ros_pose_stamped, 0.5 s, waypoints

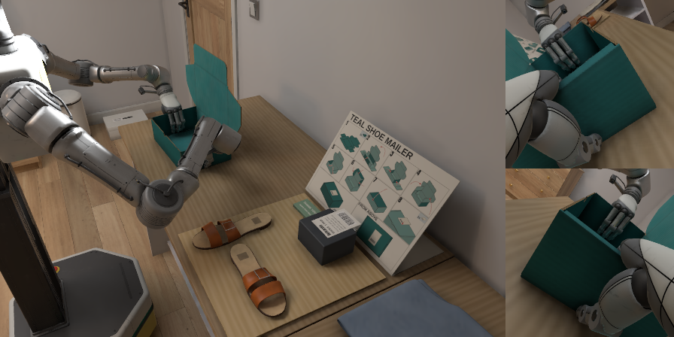R 557 -112 21, -1 25 -97, -8 97 25, 5, tips 17 39 133, 25 60 134, 7 61 134, -11 61 131. L 531 175 23, 2 -20 -98, -8 98 -20, 5, tips 18 -43 131, 24 -64 134, 6 -65 134, -11 -65 130. Base. Camera 163 -1292 857, 37 73 -57, 89 -45 0
right_pose: {position: {x: 0.5569, y: -0.1121, z: 0.0211}, orientation: {x: 0.038, y: -0.992, z: -0.124, w: 0.001}}
right_gripper: {position: 0.0051}
right_thumb: {thumb_x: 0.0168, thumb_y: 0.0392, thumb_z: 0.1331}
right_index: {index_x: 0.0248, index_y: 0.0598, index_z: 0.1344}
right_middle: {middle_x: 0.0067, middle_y: 0.0613, middle_z: 0.1337}
right_ring: {ring_x: -0.0111, ring_y: 0.0615, ring_z: 0.1314}
left_pose: {position: {x: 0.5306, y: 0.1752, z: 0.0235}, orientation: {x: -0.044, y: 0.994, z: -0.100, w: 0.008}}
left_gripper: {position: 0.0048}
left_thumb: {thumb_x: 0.0176, thumb_y: -0.0431, thumb_z: 0.1311}
left_index: {index_x: 0.0239, index_y: -0.0636, index_z: 0.1336}
left_middle: {middle_x: 0.0061, middle_y: -0.0646, middle_z: 0.1337}
left_ring: {ring_x: -0.0112, ring_y: -0.0651, ring_z: 0.1304}
base: {forward: 0.0000, left: 0.0000, turn_left: 0.000}

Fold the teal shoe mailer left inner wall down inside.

right_pose: {position: {x: 0.5546, y: -0.1125, z: 0.0077}, orientation: {x: 0.039, y: -0.991, z: -0.130, w: 0.005}}
right_gripper: {position: 0.0003}
right_thumb: {thumb_x: 0.0188, thumb_y: 0.0576, thumb_z: 0.1262}
right_index: {index_x: 0.0235, index_y: 0.0524, index_z: 0.1310}
right_middle: {middle_x: 0.0066, middle_y: 0.0601, middle_z: 0.1329}
right_ring: {ring_x: -0.0110, ring_y: 0.0594, ring_z: 0.1306}
left_pose: {position: {x: 0.5297, y: 0.1752, z: -0.0012}, orientation: {x: -0.044, y: 0.994, z: -0.097, w: 0.003}}
left_gripper: {position: 0.0000}
left_thumb: {thumb_x: 0.0164, thumb_y: -0.0452, thumb_z: 0.1304}
left_index: {index_x: 0.0240, index_y: -0.0619, index_z: 0.1327}
left_middle: {middle_x: 0.0061, middle_y: -0.0650, middle_z: 0.1346}
left_ring: {ring_x: -0.0111, ring_y: -0.0635, ring_z: 0.1303}
base: {forward: -0.0001, left: 0.0000, turn_left: 0.000}
